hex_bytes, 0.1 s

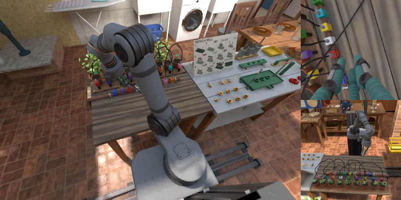R -149 562 534, 19 95 23, 66 5 -75, 21. Base. Head -17 54. Camera 790, 0 81 59, 100 0 0

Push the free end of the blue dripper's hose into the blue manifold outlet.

8758A18A86BF7C7775D65800800800800800
